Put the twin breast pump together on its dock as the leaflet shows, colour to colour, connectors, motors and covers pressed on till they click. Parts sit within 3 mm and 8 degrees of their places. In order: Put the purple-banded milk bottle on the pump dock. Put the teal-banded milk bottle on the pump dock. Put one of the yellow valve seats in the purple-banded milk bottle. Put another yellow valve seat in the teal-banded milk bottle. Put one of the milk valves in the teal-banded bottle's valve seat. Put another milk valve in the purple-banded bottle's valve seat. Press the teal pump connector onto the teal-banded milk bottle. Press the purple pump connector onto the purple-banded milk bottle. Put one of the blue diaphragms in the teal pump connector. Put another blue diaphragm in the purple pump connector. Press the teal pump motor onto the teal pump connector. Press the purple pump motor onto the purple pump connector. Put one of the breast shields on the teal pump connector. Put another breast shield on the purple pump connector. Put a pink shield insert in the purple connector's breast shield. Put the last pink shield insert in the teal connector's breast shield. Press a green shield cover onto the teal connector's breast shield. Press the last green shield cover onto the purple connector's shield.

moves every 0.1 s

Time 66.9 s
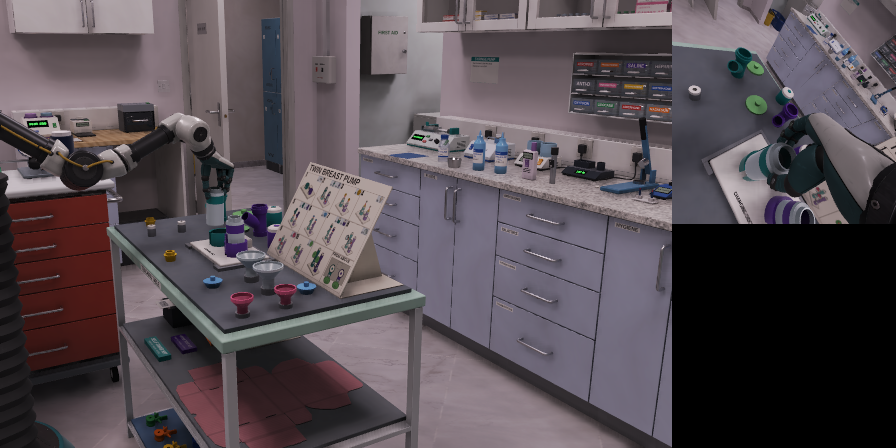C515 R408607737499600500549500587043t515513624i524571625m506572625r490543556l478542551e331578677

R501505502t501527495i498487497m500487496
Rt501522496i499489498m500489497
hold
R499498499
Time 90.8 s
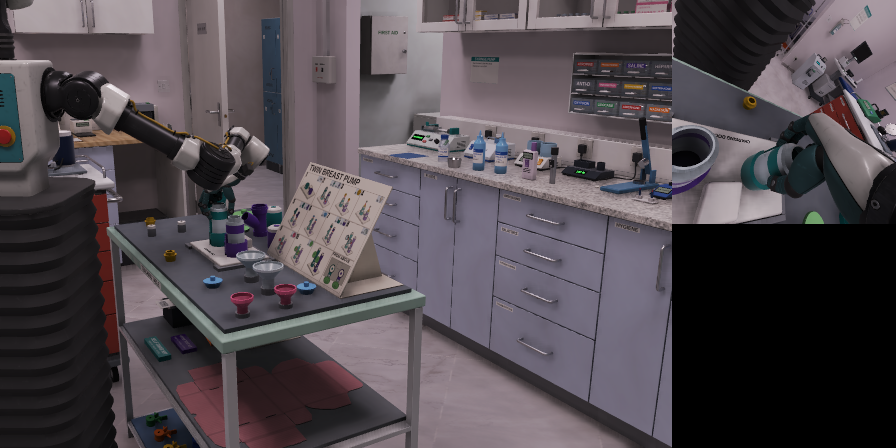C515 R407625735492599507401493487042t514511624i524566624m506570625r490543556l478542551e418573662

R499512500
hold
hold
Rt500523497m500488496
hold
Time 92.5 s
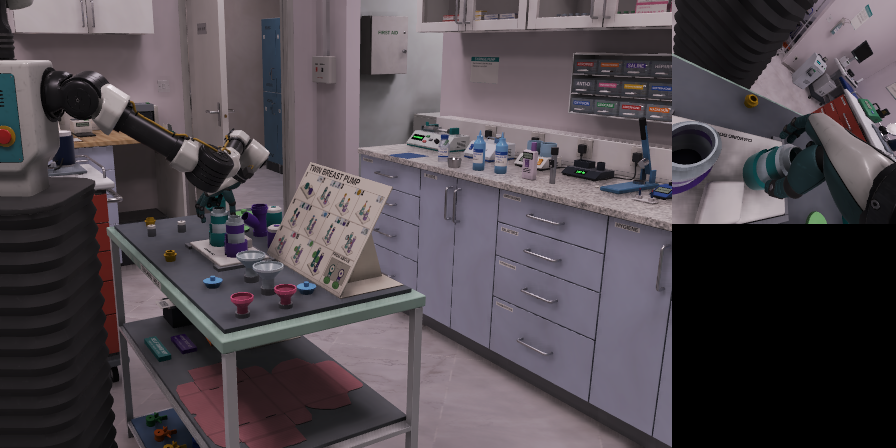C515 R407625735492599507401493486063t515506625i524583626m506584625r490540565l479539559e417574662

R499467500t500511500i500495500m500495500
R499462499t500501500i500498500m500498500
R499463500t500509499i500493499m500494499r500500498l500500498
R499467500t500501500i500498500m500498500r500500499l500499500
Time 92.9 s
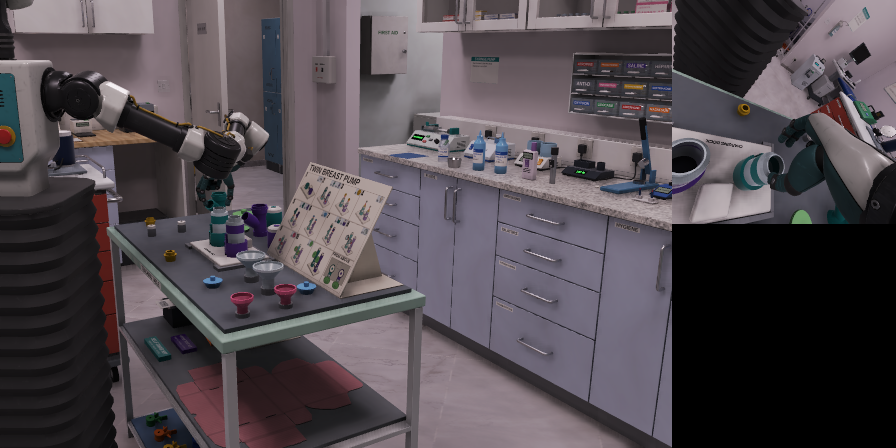C515 R408611735492599508401493487046t515515625i524576625m506577625r490540566l479539559e422564661

R498474500t501513498i500494499m500493498r500500498l500500499
R499479499t500499500i500503500m500502500r500500501l500500501
R499488499
Rm500504501
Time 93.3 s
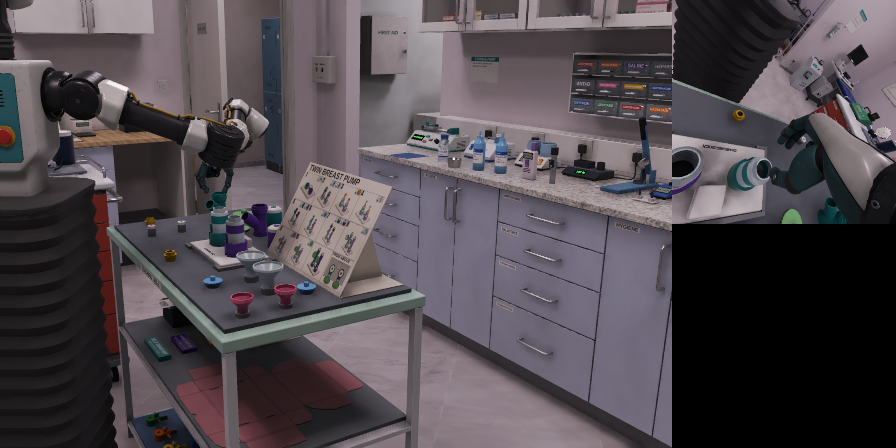C515 R408603735492599507401493487040t515520624i524575625m506575625r490540565l478539559e425559660

hold
hold
R498498500 B502502503
B509506512
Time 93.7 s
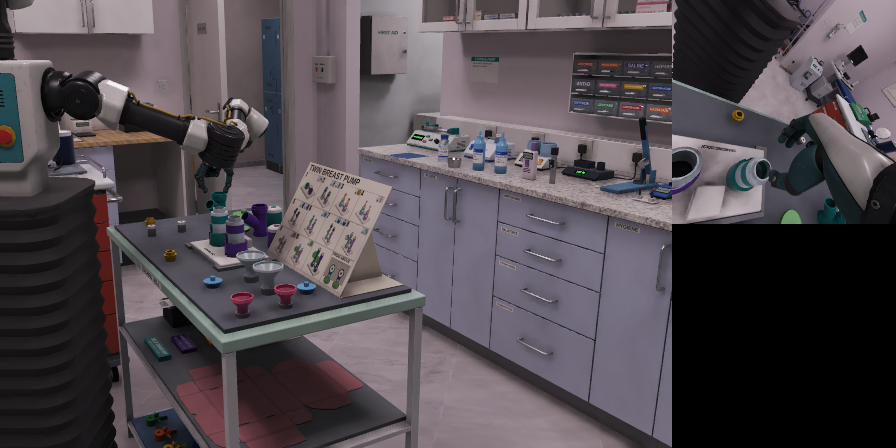C515 R407603736492599508401493486043t515517624i524576625m506576625r490540566l478539560e425559661

B519512525
B529519538
B537525549
B543529556
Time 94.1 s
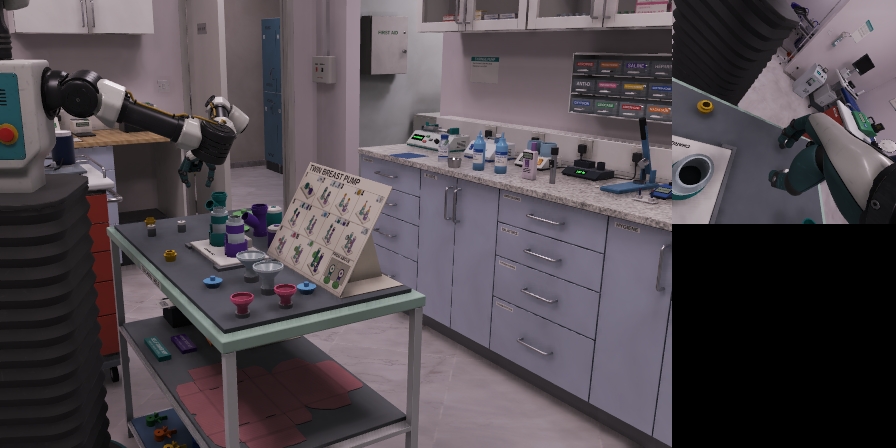C515 R386603760491599507404493475044t515517624i524576625m506576625r490540566l478539560e414560684

B545531559
B545531560
B542529556
B537525549
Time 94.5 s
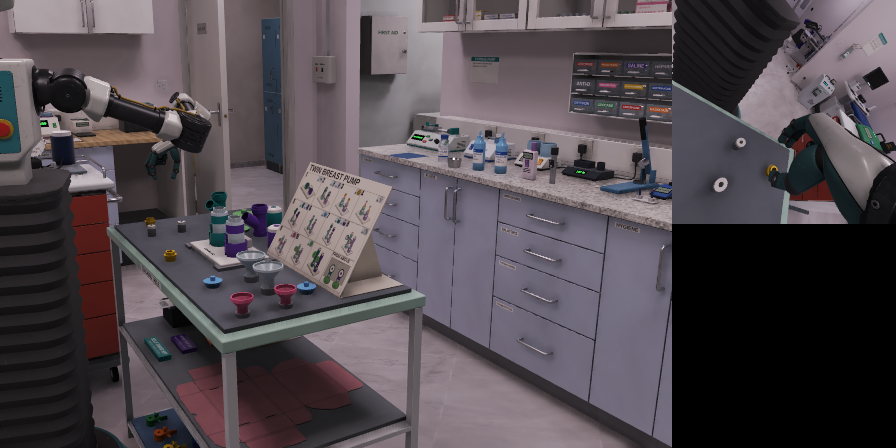C515 R352603791490599504409493459044t515517624i524576625m506576625r490540566l478539560e394559720

B529520539
B520514528
B511507515
hold
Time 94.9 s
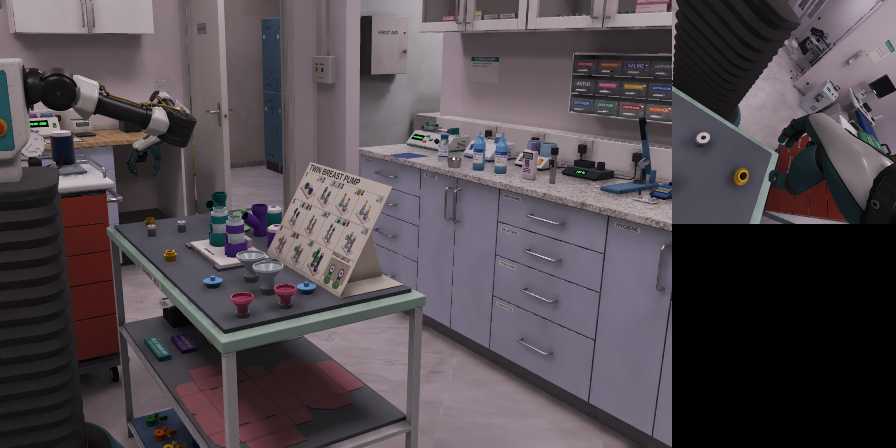C515 R337603801490599504412493452044t515517624i524576625m506576625r490540566l478539560e381558736

hold
hold
hold
hold
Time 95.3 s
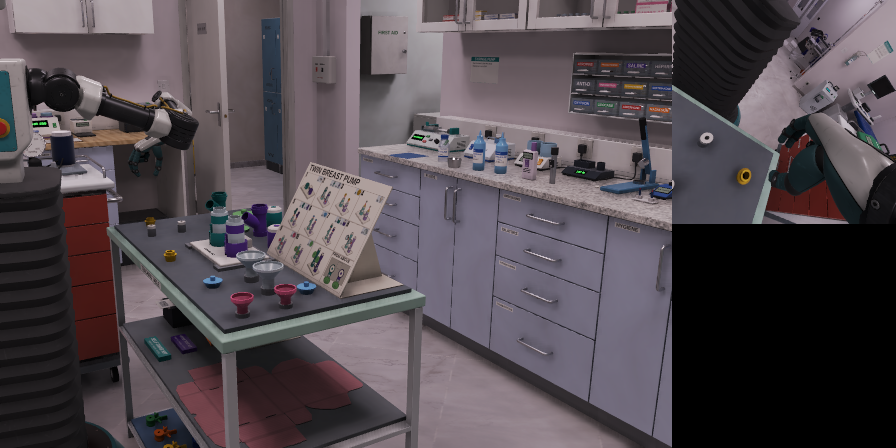C515 R338603800490599504412493453044t515517624i524576625m506576625r490540566l478539560e381559736

hold
hold
hold
hold
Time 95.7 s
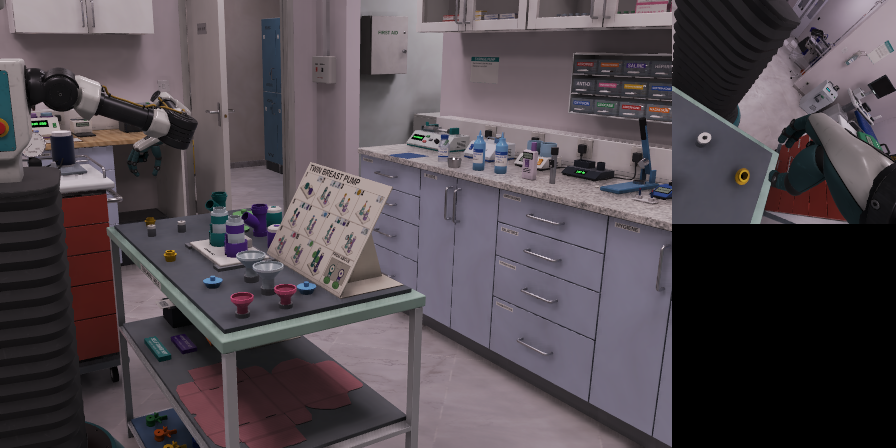C515 R338603800490599504412493453044t515517624i524576625m506576625r490540566l478539560e380559736

hold
R499508502500502499500
R499519505500505498500
R499529507499507498500
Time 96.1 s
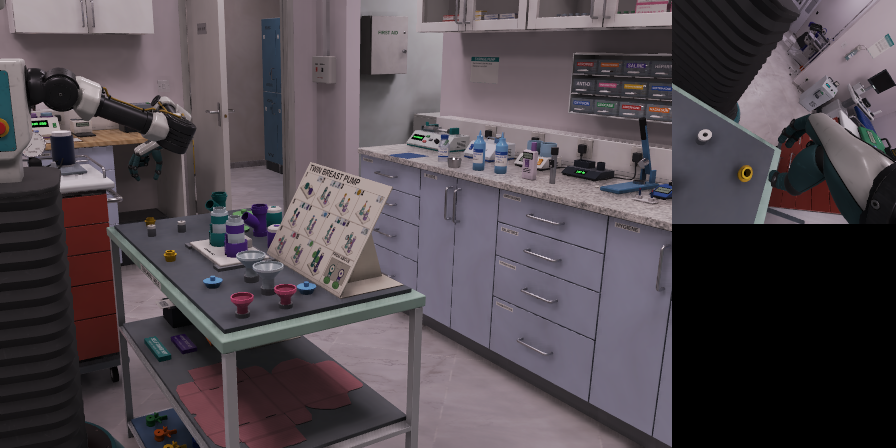C515 R338608802491600504410494457044t515517624i524576625m506576625r490540566l478539560e379562736

R500534507499508497500
R499538506498508497500
R498538504498508496500
R497535502498507496500
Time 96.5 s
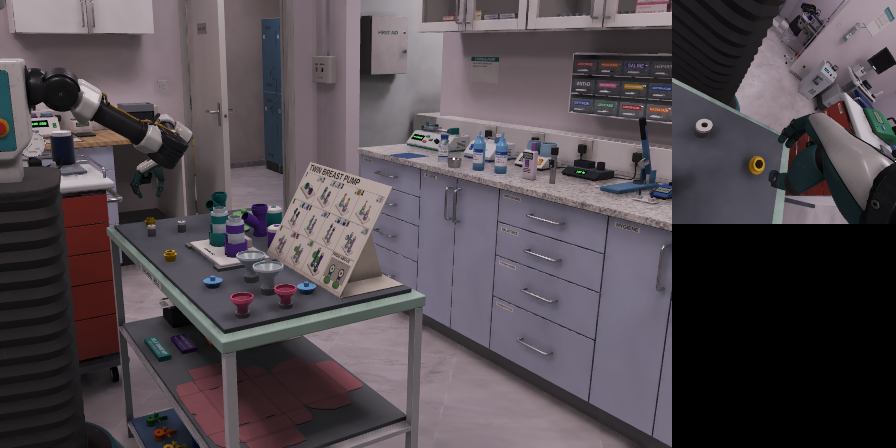C515 R338624804496600502406497467044t515517624i524576625m506576625r490540566l478539560e372573736

R497531500499506496500
R497526499499504497500
R498522498499503498500
R498517499
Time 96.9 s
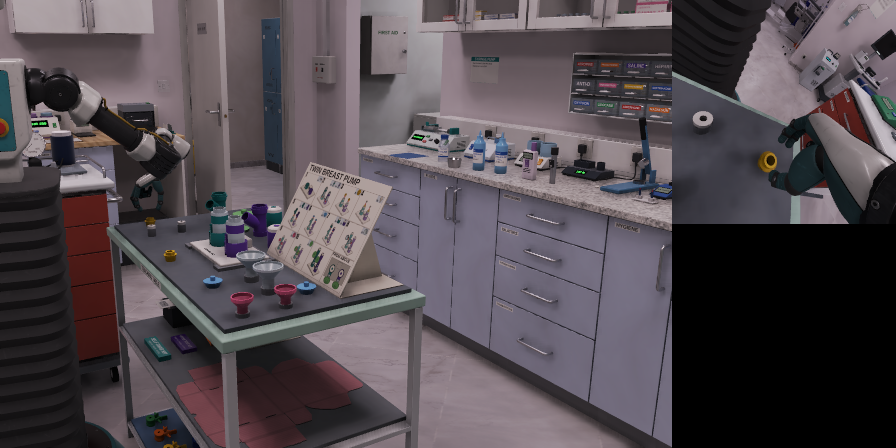C515 R338635804499600500404499472044t515517624i524576625m506576625r490540566l478539560e366580736

R499512499500501499500
R498506499
hold
hold
hold
